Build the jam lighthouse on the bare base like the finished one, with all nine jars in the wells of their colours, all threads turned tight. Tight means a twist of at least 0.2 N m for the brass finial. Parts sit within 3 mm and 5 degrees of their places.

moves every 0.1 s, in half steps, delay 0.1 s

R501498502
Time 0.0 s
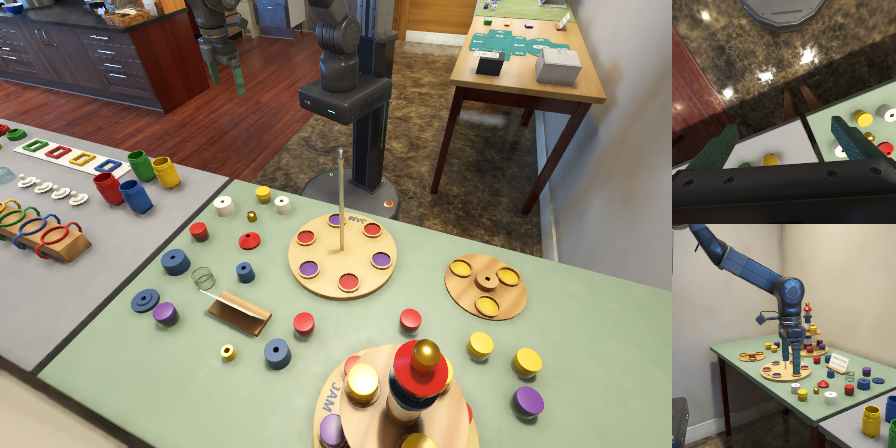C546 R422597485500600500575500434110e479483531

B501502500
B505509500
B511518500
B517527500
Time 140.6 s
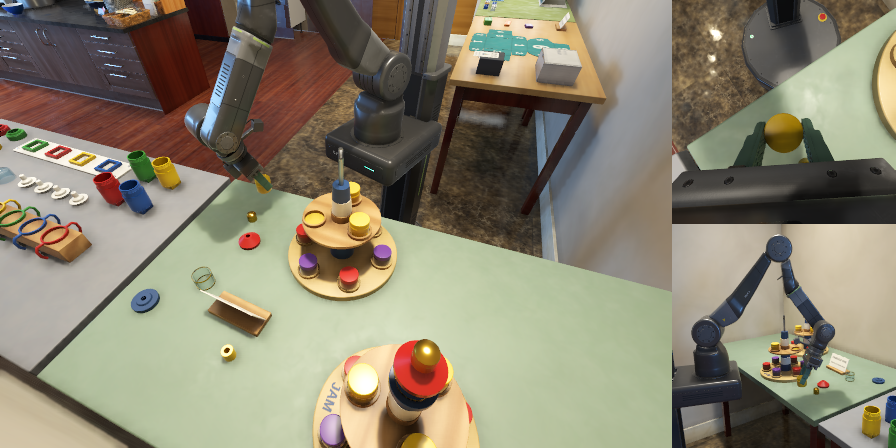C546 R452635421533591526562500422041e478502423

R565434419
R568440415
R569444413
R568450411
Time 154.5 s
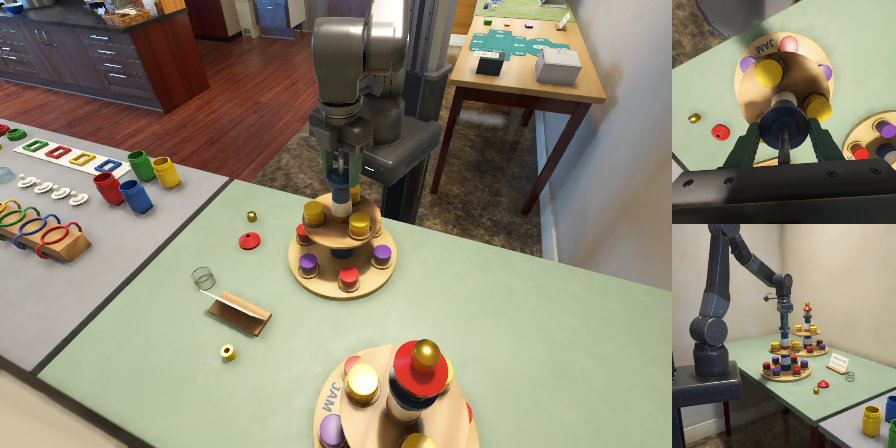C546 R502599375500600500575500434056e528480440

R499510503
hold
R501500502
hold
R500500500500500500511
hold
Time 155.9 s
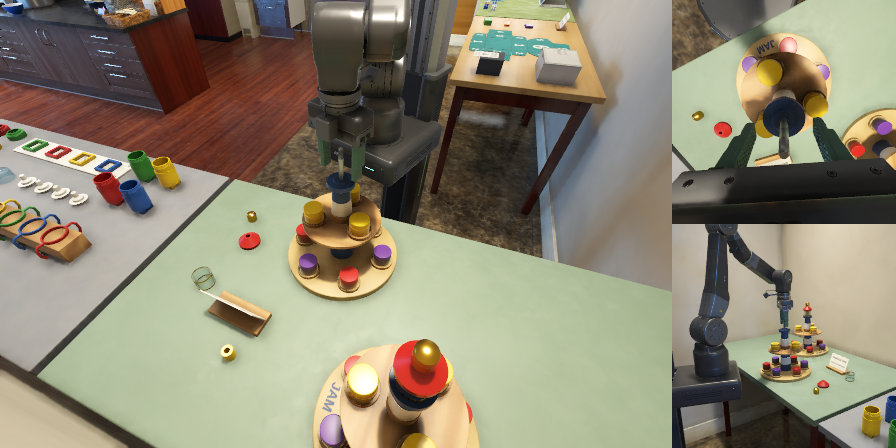C546 R502589375500600500575500434067e528478446

R451468455500500500471
R432508435
R425538425
R424550422
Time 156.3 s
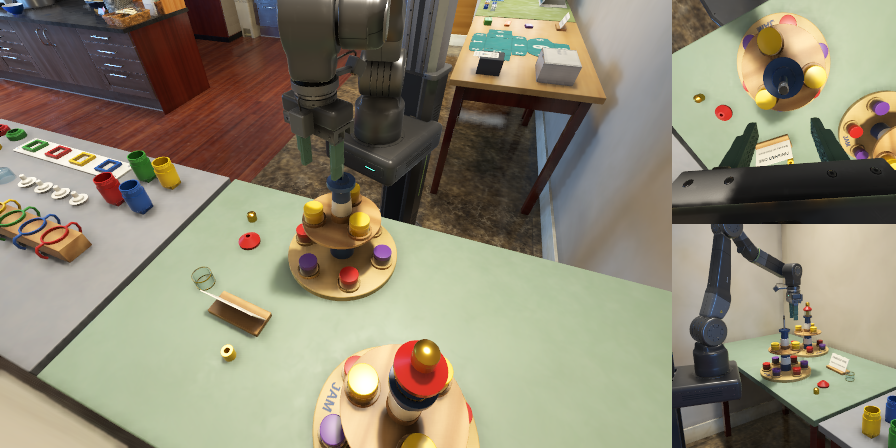C546 R489589362500600500575500434040e523482433

R423548420
R423546420
R425548419
R429552419
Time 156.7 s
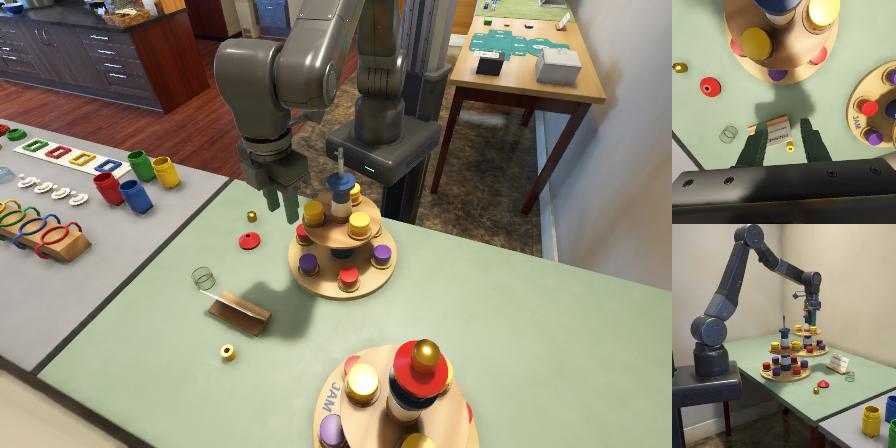C546 R473600345501600501575500434038e513494413

R430558421
R434564425
R438572428
R441578431
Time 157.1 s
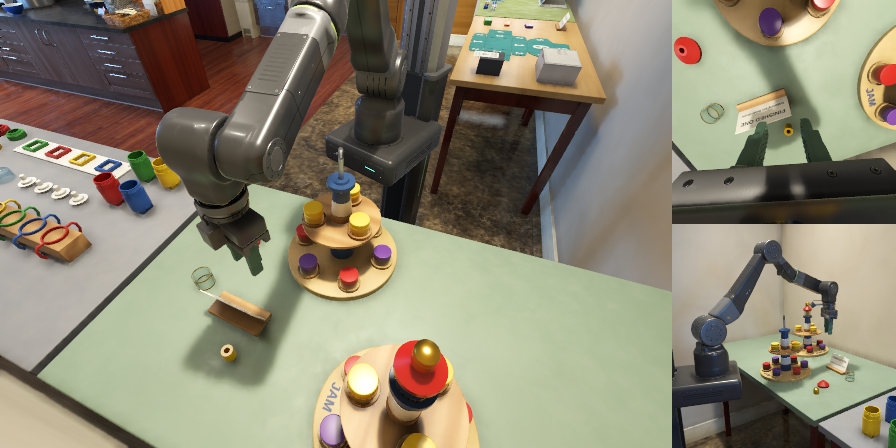C546 R457616326500600501575500434038e503510396

R443582434
R452584443
R461582452
R473572469
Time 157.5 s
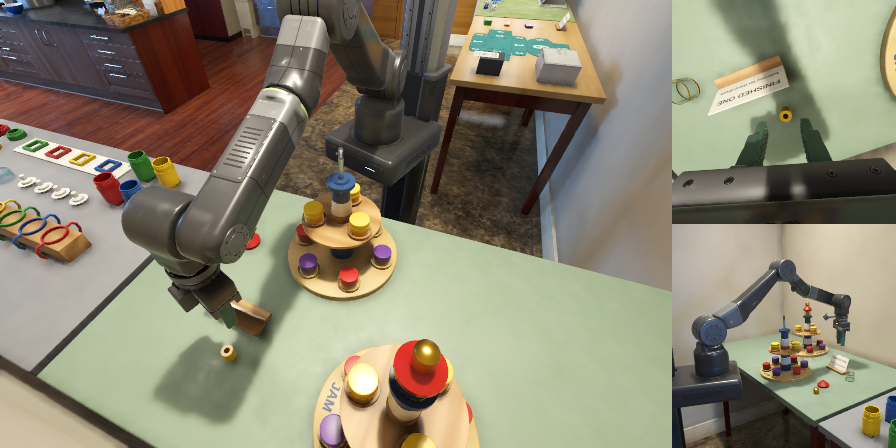C546 R448632315500600501575500434038e495531383

R484560481
R492546493
R496536497
R500518500
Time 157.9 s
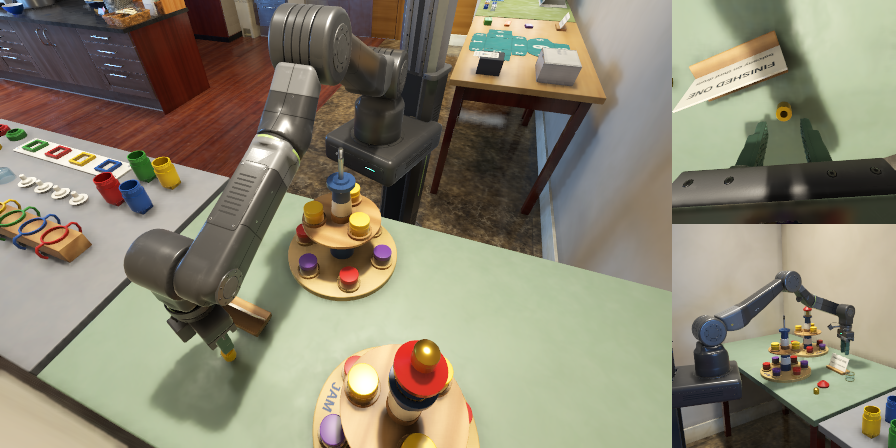C546 R446643312500600500575500434038e492540380

R501506502
hold
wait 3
R501496502
R502496504
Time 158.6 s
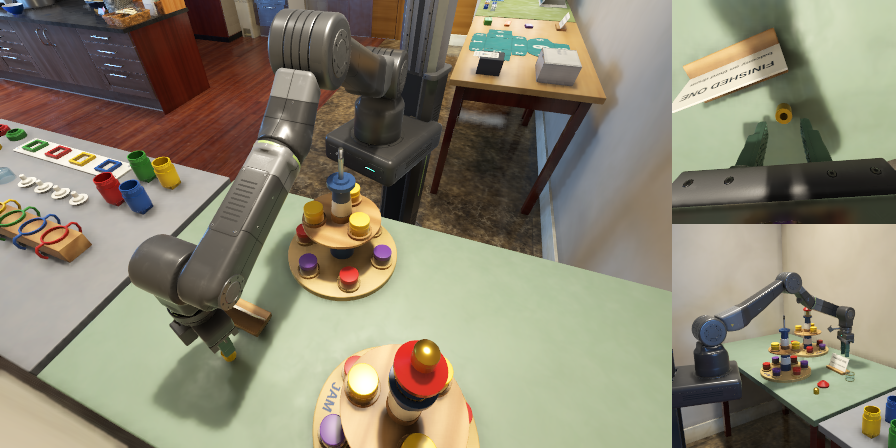C546 R446644312500600500575500434038e492540379

hold
hold
hold
R499520503
R499542503
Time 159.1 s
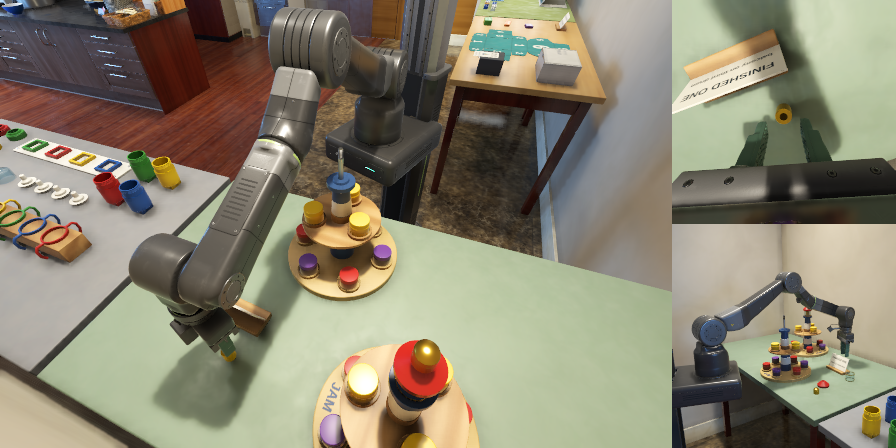C546 R446644312500600500575500434038e492541379

R499550503
R501540502
R501530502
R501522502500500500473
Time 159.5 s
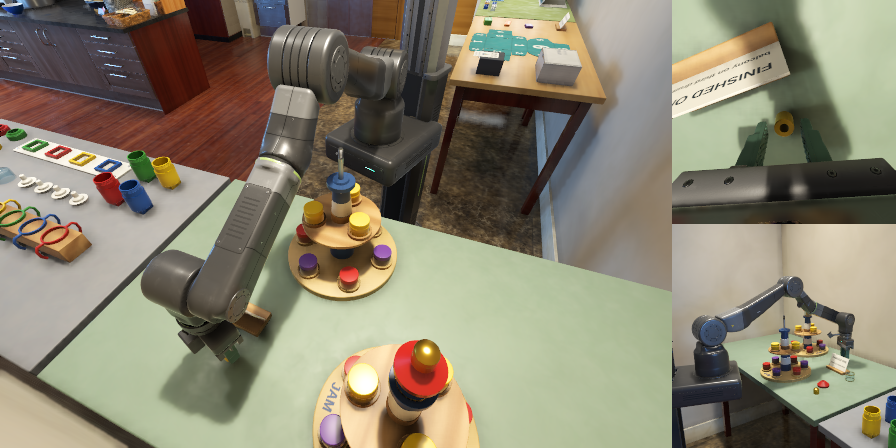C546 R446654312500600500575500434038e491547377

hold
hold
hold
hold
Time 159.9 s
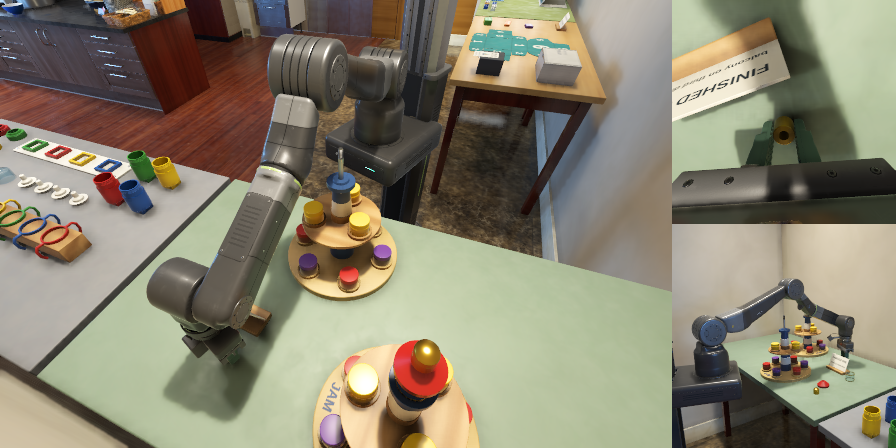C546 R446656312500600500575500434023e491548377

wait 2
R501482502
R501460502
R502438504498502501500
R504424509
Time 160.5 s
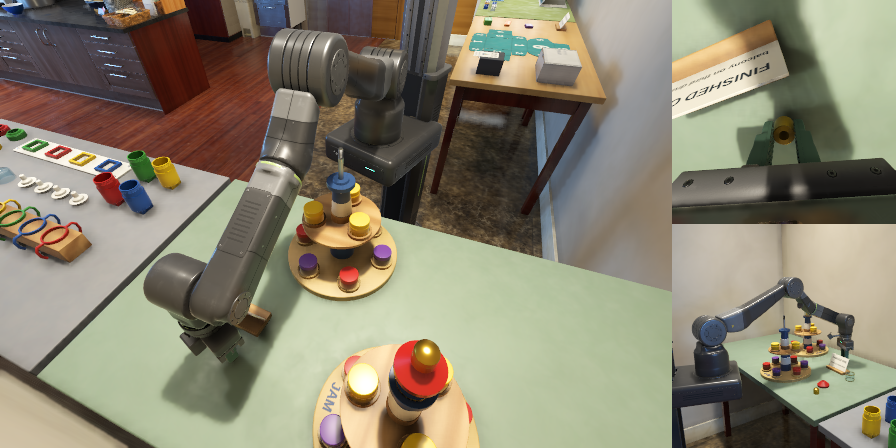C546 R446650312500600500575500434023e492543378

R512404516500504500500
R520390523
R533388535502506499500
R543396546502506499500
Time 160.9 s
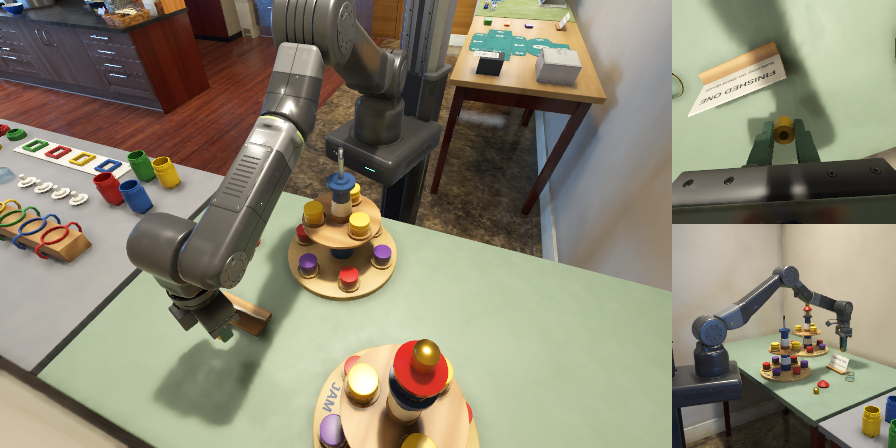C546 R450627317500600500572500431023e497526386

R552406557500506500500
R560412562500506500500
R562418567502506499500
R563422569502506499500
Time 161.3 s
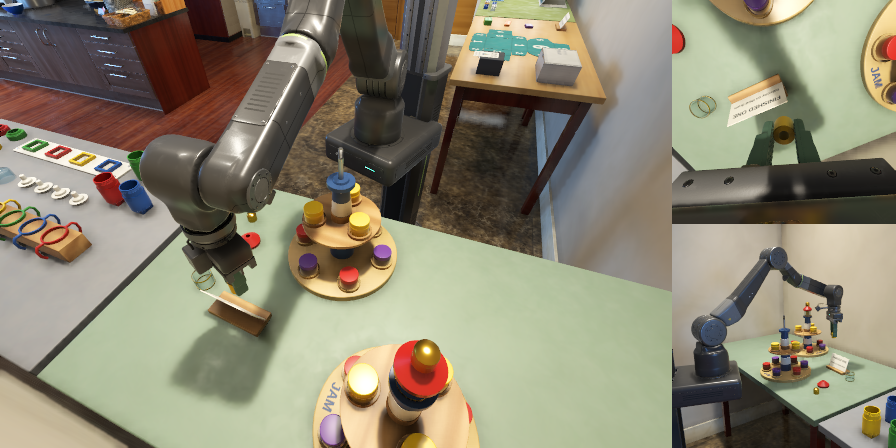C546 R462608330499600500569500428023e506506400

R565426573502506499500
R567430576500506500500
R567434578499506498500
R568436580501506497500
